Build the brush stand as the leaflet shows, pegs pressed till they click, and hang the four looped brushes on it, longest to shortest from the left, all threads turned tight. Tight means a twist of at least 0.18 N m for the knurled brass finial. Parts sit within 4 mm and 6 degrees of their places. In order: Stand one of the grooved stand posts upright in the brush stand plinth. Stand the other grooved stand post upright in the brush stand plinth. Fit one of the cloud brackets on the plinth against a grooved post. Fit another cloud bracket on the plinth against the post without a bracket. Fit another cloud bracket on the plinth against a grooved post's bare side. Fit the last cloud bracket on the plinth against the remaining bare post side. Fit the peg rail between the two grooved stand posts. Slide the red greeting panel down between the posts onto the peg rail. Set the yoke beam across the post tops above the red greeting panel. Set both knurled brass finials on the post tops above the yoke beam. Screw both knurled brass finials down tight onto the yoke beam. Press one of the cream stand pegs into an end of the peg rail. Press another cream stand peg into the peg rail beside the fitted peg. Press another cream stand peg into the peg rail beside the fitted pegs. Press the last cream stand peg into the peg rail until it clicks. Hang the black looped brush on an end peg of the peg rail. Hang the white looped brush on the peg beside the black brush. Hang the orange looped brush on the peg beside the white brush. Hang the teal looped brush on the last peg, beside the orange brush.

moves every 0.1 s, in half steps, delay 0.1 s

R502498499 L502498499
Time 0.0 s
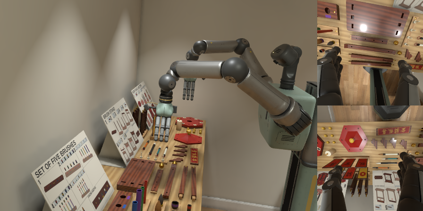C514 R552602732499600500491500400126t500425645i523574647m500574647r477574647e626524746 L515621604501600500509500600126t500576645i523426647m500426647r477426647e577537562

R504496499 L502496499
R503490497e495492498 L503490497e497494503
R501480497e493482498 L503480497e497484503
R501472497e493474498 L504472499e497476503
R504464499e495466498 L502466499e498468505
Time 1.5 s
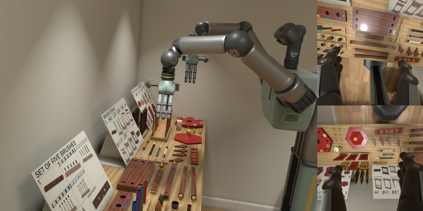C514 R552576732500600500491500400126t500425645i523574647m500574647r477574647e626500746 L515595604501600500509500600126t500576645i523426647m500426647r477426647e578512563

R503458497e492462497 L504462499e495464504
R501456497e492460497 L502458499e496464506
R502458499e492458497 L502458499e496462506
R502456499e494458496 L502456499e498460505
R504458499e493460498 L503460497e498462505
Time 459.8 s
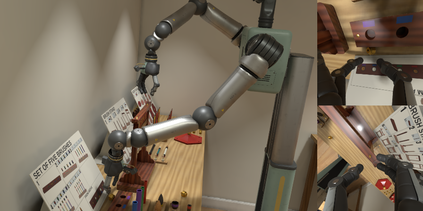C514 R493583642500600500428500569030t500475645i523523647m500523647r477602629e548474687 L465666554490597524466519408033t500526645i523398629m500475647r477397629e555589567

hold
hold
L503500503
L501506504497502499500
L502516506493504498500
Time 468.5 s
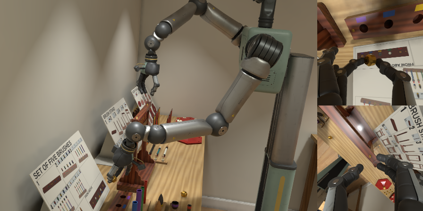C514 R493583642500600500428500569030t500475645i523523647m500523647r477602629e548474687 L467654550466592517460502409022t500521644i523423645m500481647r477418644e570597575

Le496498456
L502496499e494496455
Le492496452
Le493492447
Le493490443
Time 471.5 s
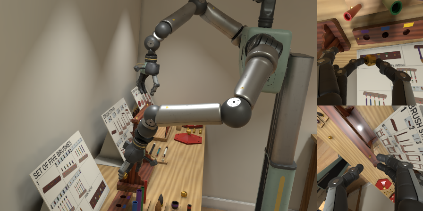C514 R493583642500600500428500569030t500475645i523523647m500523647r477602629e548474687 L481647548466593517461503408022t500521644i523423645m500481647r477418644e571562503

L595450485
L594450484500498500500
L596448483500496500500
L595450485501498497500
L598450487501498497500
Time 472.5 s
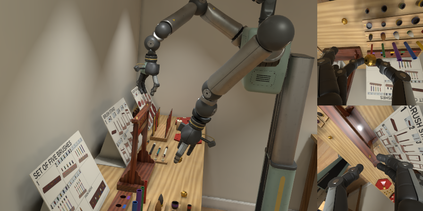C514 R493583643500600500428500569030t500475645i523523647m500523647r477602629e548474687 L532621542468593516466505406022t500521644i523423645m500481647r477418644e584496488

L533532569503484490500
L510538565501486491500
L499540560499486492500
L498540567501484491500e515694522
L499542575501484491500e493682550
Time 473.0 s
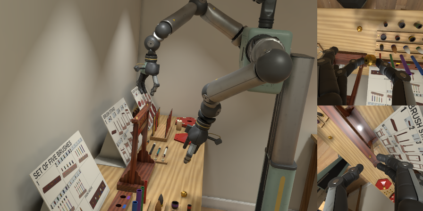C514 R493583642500600500428500569030t500475645i523523647m500523647r477602629e548475687 L540629558474596514480509402022t500521644i523423645m500481647r477418644e586527485

L498548586500484489500e473668570
L497556593500482489500e460646586
L496556596500482489500e442608588
L497556595502482489500e429572583
L496554591502480489500e425548578
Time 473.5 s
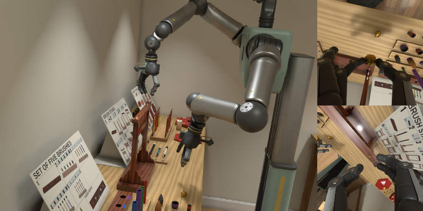C514 R493583643500600500428500569030t500475645i523523647m500523647r477602629e548474687 L539643580482598512497512401022t500521644i523423645m500481647r477418644e579567503

L497554589502480489500e432538581
L499554588500482489500e451544585
L501556592502482489500
L500554590502482489500
L498554591503480490500
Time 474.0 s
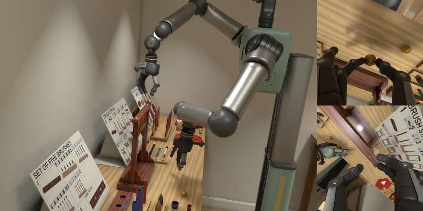C514 R493583642500600500428500569030t500475645i523523647m500523647r477602629e548474687 L538659604490599511516513402022t500521644i523423645m500481647r477418644e564581526

L497548578501482491500
L499536560502488493500
L500520539501492497500
hold
L503498501
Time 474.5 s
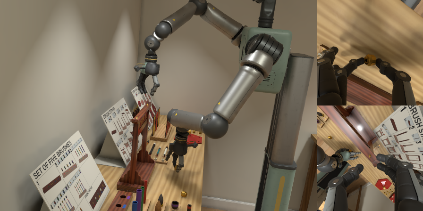C514 R493583643500600500428500569030t500475645i523523647m500523647r477602629e548474687 L536671623496599511531512406022t500521644i523423645m500481647r477418644e562589544

hold
hold
hold
hold
L500500500
hold
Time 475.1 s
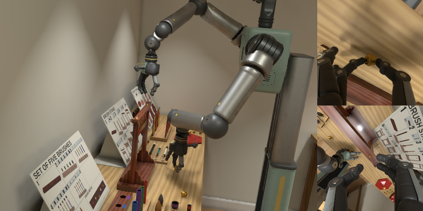C514 R493583643500600500428500569030t500475645i523523647m500523647r477602629e548474687 L537671623496599511531512406022t500521644i523423645m500481647r477418644e562589544

Lt500490497m500517493
hold
hold
L502508499
L502518499
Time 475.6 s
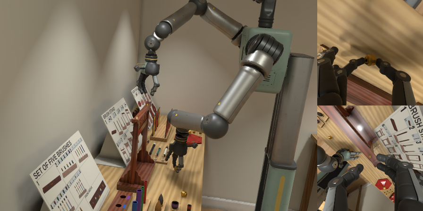C514 R493583642500600500428500569030t500475645i523523647m500523647r477602629e548474687 L536671623496599511531512406022t500521645i523423645m500482646r477418644e562589544

L504522499
L504520500502500499500
hold
hold
L503498501
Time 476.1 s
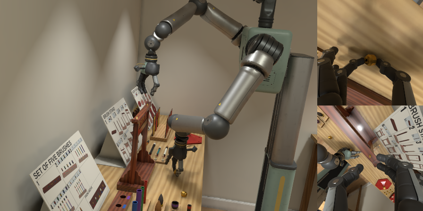C514 R493583643500600500428500569030t500475645i523523647m500523647r477602629e548474687 L536676622496599512531512406022t500521645i523423645m500482646r477418644e563589544

hold
hold
L503500501
L503504501
L503506501
L501506502
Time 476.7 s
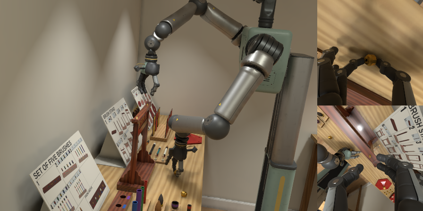C514 R493583643500600500428500569030t500475645i523523647m500523647r477602629e548474687 L537677622496599512531512406022t500521645i523423645m500482646r477418644e563589544

L501506502
L502506499
L503498501
hold
hold
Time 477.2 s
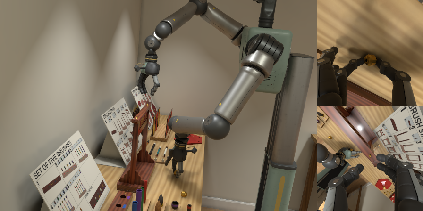C514 R493583643500600500428500569030t500475645i523523647m500523647r477602629e548474687 L537678623496599512531513406022t500521645i523423645m500482646r477418644e563589544

L502498499
hold
hold
Lt500492497m500513495
Lt500497499m500505499
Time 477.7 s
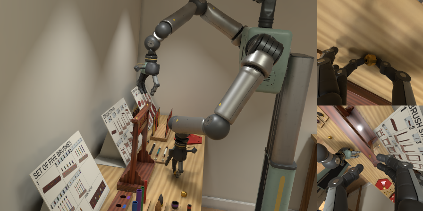C514 R493583643500600500428500569030t500475645i523523647m500523647r477602629e548474687 L537678622496599512531513406022t500521645i523423645m500482646r477418644e563590544

Lt500501500m500499500
hold
Lt500501500
Lt500501500m500500499
Lt500503500i500497499m500497500r500497499
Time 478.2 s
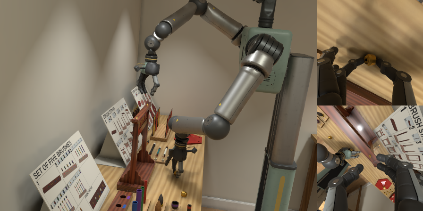C514 R493583643500600500428500569030t500475645i523523647m500523647r477602629e548474687 L537678622496599512531513406025t500522645i523423645m500480647r477418644e563590544

Lt500507500i500491496m500493500r500492495
Lt500509500i500484491m500491500r500490493
Lt500506500i500484490m500493500
Li500485490m500497500r500486489
Li500489492r500486489
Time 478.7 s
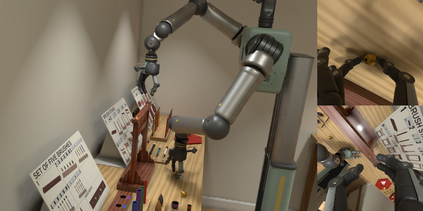C514 R493583643500600500428500569030t500475645i523523647m500523647r477602629e548474687 L537678622496599512531513406041t500530645i523407636m500471647r477412641e563590544

hold
Li500496497
Lr500494495
L502496499
L502490499
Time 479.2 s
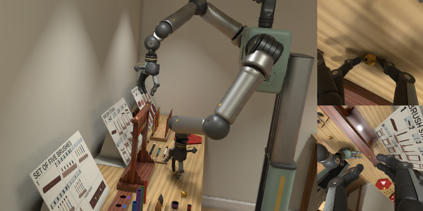C514 R493583643500600500428500569030t500475645i523523647m500523647r477602629e548474687 L537678622496599512531513406042t500530645i523397629m500471647r477401633e563590544

L501480502
L501470502
L503464501r500499499
L503464501
L503476501
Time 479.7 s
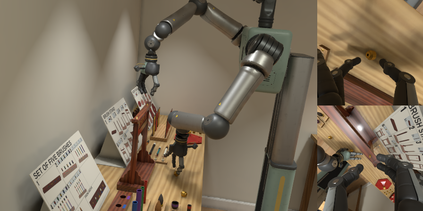C514 R493583643500600500428500569030t500475645i523523647m500523647r477602629e548474687 L537671622496599512531513406042t500531645i523398629m500471647r477398630e563589543

hold
hold
hold
L503498501505514502500t500499500m500501500
L502498499510530505500
L503500497515544507500
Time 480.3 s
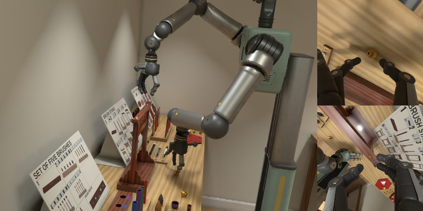C514 R493583643500600500428500569030t500475645i523523647m500523647r477602629e548474687 L537669623496599514527514405042t500530645i523398629m500471647r477399630e562588542

L501500497518552508500
L501502497521556509500
L502500499522556509500
L502500499522558509500
L500500500521558511500
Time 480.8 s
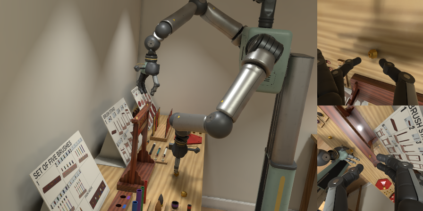C514 R493583642500600500428500569030t500475645i523523647m500523647r477602629e548474687 L537670622500595531480531407040t500530645i523398629m500472647r477399630e563583531

L502500499522558513500
L504500499523556515500
L504500499524554519500
L501502497527552522500
L502502499528552524500
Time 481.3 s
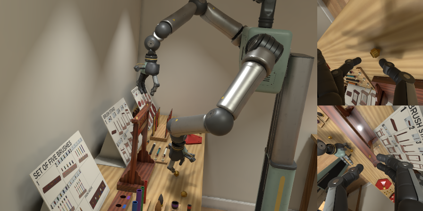C514 R493583642500600500428500569030t500475645i523523647m500523647r477602629e548474687 L537670622509587548433541438040t500530645i523398629m500472647r477399630e561579525

L504502499527548526500
L502500499530548527500
L504502499530548527500
L502500499530548527500
L502500499529546525500
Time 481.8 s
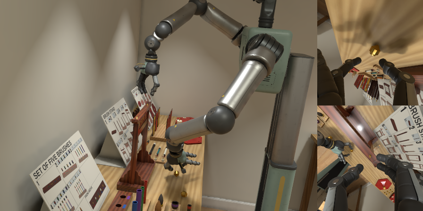C514 R493583642500600500428500569030t500475645i523523647m500523647r477602629e548474687 L537670622516575564406531487040t500530645i523398629m500472647r477399630e561576522

L501500502524538523500
L503500501517528517500
L503500501510516509500
hold
hold
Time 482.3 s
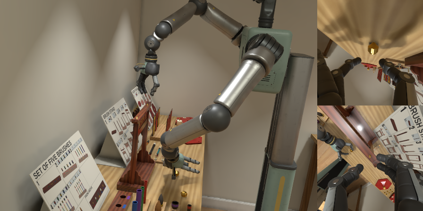C514 R493583642500600500428500569030t500475645i523523647m500523647r477602629e548474687 L537670622524565572403513521040t500530645i523398629m500472647r477399630e558575525

hold
hold
L503512503500496500500
L505528502500492500500
L505534502500492500500
L503532501
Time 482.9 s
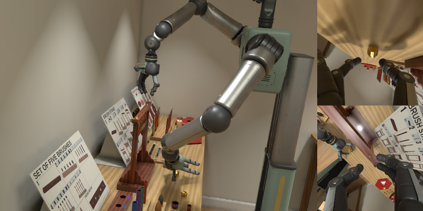C514 R493583642500600500428500569030t500475645i523523647m500523647r477602629e548474687 L538673622522565573403513519040t500530645i523398629m500472647r477399630e559577526

L501520502
L503506501
hold
hold
Lt500498500m500502500
Lt500495500m500505500
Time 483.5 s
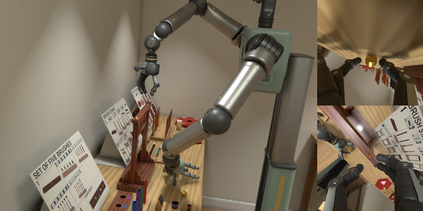C514 R493583642500600500428500569030t500475645i523523647m500523647r477602629e548474687 L538678622521565573402513517040t500530645i523398629m500472647r477399630e560579528

hold
Lt500495500m500505500
Lt500495500m500505500
Lt500495500m500505500
Lt500495500m500505500
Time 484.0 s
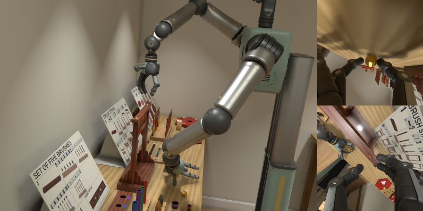C514 R493583642500600500428500569030t500475645i523523647m500523647r477602629e548474687 L538678622521565573402513517027t500524645i523398629m500479647r477399630e560579528

Lt500501500m500505500
Lt500499500m500501500
Lt500496499m500505498r500499499
Lt500492497i500503503m500509496r500502502
Lt500490497i500507506m500512495r500506505
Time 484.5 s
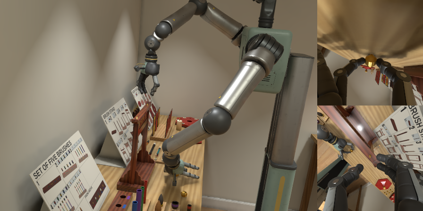C514 R493583642500600500428500569030t500475645i523523647m500523647r477602629e548474687 L538678622521565573402513517022t500522645i523398629m500482646r477399631e560579528

Li500508506r500508506
Li500507506r500508506
Li500506505r500506505
Li500507504r500507504
hold
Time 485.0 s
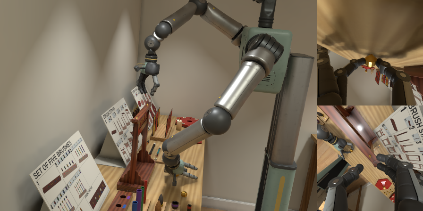C514 R493583642500600500428500569030t500475645i523523647m500523647r477602629e548474687 L538678622521565573402513517020t500521645i523406637m500483646r477408638e560579528

Li500503502r500502502
hold
hold
L503492501
L503486501r500502501
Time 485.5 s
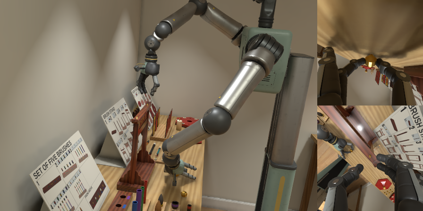C514 R493583642500600500428500569030t500475645i523523647m500523647r477602629e548474687 L538678622521565573402513517020t500521645i523414642m500483646r477412640e560579528

L500474500
L501464502
L501462502m500511497r500503502
L502470499
L503482501
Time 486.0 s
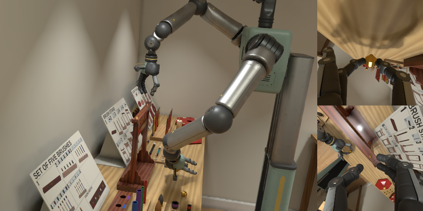C514 R493583642500600500428500569030t500475645i523523647m500523647r477602629e548474687 L538671622521565573402513517020t500521645i523414642m500483646r477414642e560576524

L503492501
Lr500499499
hold
L503498501500498500500
L503498503496492489500r500502501
L504500500490484478500
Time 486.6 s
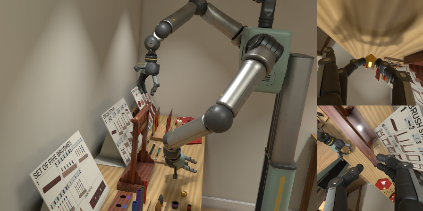C514 R493583642500600500428500569030t500475645i523523647m500523647r477602629e548474687 L538669622521565573402513516020t500521645i523413642m500483646r477415642e560575522

L503500501485476465500
L504500500481472456500
L505500502480468452500
L505500502480468452500
L506502500477468451500
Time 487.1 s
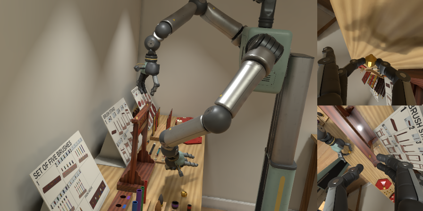C514 R493583642500600500428500569030t500475645i523523647m500523647r477602629e548474687 L538670622527567569411545491020t500521645i523413642m500483646r477417643e559577526

L504500500477468451500
L504502500479468450500
L504500500480468452500
L504500500479468450500
L504502500480468452500
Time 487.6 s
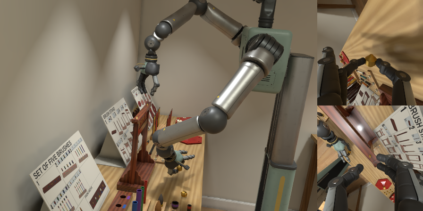C514 R493583642500600500428500569030t500475645i523523647m500523647r477602629e548474687 L540671621538565566448574457020t500521645i523413642m500483646r477417643e557580532

L507502502478468453500
L506502500477470451500
L506502500479468450500
L506500500480468452500
L508502499480468452500
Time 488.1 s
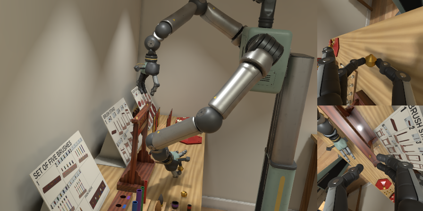C514 R493583642500600500428500569030t500475645i523523647m500523647r477602629e548474687 L540671621546558567501575434020t500521645i523413641m500483646r477417643e555582541

L507502502480468452500e484500532
L506502500478468453500
L504500499478468453500e482494526
L506500500479468450500e483494523
L506500500480470452500
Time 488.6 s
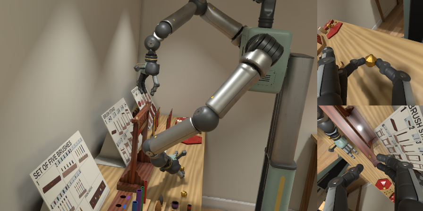C514 R493583642500600500428500569030t500475645i523523647m500523647r477602629e548474687 L541672621550550571551549429020t500521645i523413641m500483646r477417643e552583547

L506502500483474461500e494500517
L506500500488480473500
L506498500492490486500
L504498500498496494500
hold
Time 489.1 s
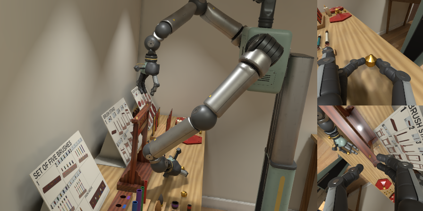C514 R493583642500600500428500569030t500475645i523523647m500523647r477602629e548474687 L542673620550543575576520438020t500521645i523413641m500483646r477417643e552583550

hold
L503496503
hold
L505502502
L510510505
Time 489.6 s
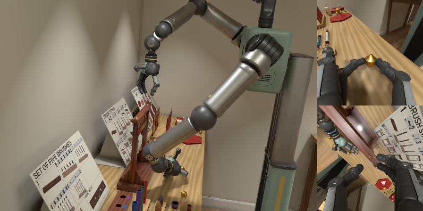C514 R493583642500600500428500569030t500475645i523523647m500523647r477602629e548474687 L542673620550543575576519439020t500521645i523413641m500483646r477417643e551583550

L512514510
L514518510
L511512507
L507504502
hold
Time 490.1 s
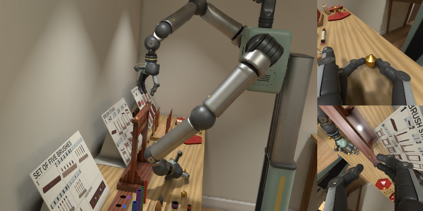C514 R493583643500600500428500569030t500475645i523523647m500523647r477602629e548474687 L544677622550543575576519439020t500521645i523413641m500483646r477417643e551585555

hold
hold
L503498503
L506496504
hold
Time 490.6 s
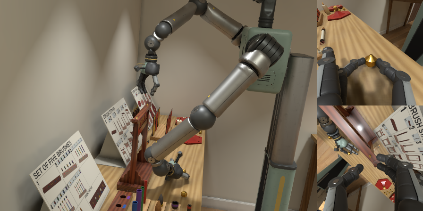C514 R493583642500600500428500569030t500475645i523523647m500523647r477602629e548474687 L544677622550543575576520439020t500521645i523413641m500483646r477417643e551585555

hold
hold
hold
L503500501
L503504501
L503504501
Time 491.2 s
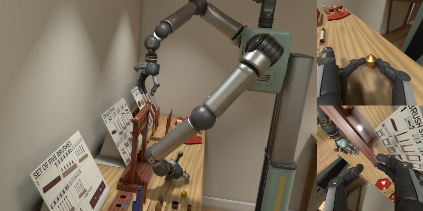C514 R493583642500600500428500569030t500475645i523523647m500523647r477602629e548474687 L545678622550543575576519439020t500521645i523413641m500483646r477417643e552585555

L503502501
L504504500
L504504500
L505504502
L503496501
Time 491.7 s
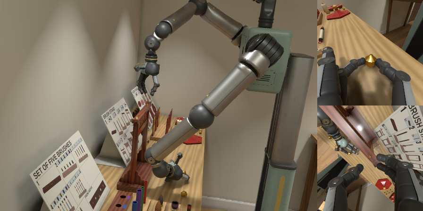C514 R493583642500600500428500569030t500475645i523523647m500523647r477602629e548474687 L545679622550543576576519439020t500520645i523413641m500483646r477417643e551585559

hold
hold
hold
L504496500
hold
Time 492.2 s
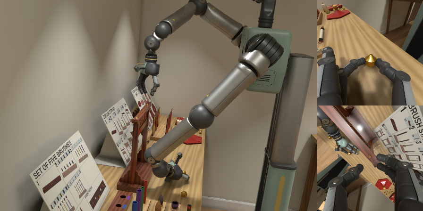C514 R493583642500600500428500569030t500475645i523523647m500523647r477602629e548474687 L544679622550543575576519439020t500520645i523413641m500483646r477417643e551585559

Lt500495499i500499499m500507498r500501500
Lt500499500i500499500m500501500r500501500
Lt500501500m500499500r500499500
Li500499499r500499500
Lt500501500m500500499
Lt500502500m500499500
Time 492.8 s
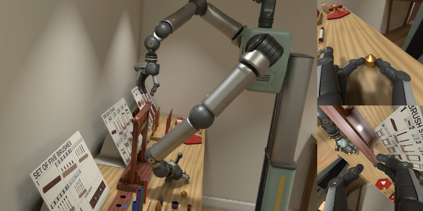C514 R493583642500600500428500569030t500475645i523523647m500523647r477602629e548474687 L545679622550543575576519439023t500521645i523414642m500481647r477417643e551585558

Lt500505500m500496500
Lt500510500i500493496m500490500r500491494
Lt500511500i500488492m500492500r500490493
Lt500511500i500489492r500489493
Lt500510500i500492494r500488491
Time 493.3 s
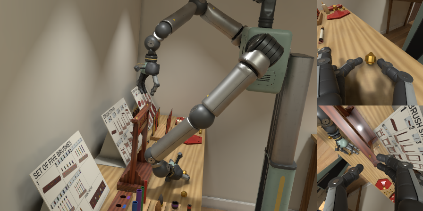C514 R493583642500600500428500569030t500475645i523523647m500523647r477602629e548474687 L545679622550543575576520439035t500527645i523408638m500474647r477412640e551585558

Lr500490492
Lt500507500i500494494r500494495
Lt500506501i500496496r500497498
L504498500t500505501i500496496
L504494500t500504501r500497497
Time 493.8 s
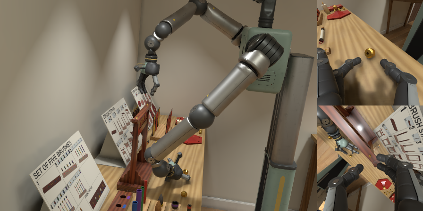C514 R493583643500600500428500569030t500475645i523523647m500523647r477602629e548474687 L544679622550543576577519439043t500533644i523401633m500472647r477401632e551585558

L506488500t500503501i500496496e502498476
L504478500t500500501e505494457
L504466500t500495500
L503460501t500494500i500494494
L503462501
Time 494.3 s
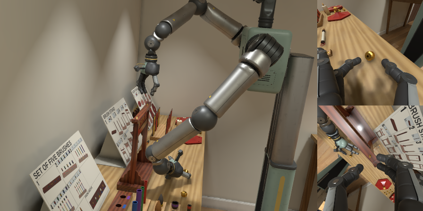C514 R493583642500600500428500569030t500475645i523523647m500523647r477602629e548474687 L545675622550543575576519438046t500535645i523402633m500472647r477398629e553584549

L503480501
L503492501i500496496
hold
hold
Rt500498500i500502501m500502500 L503498501
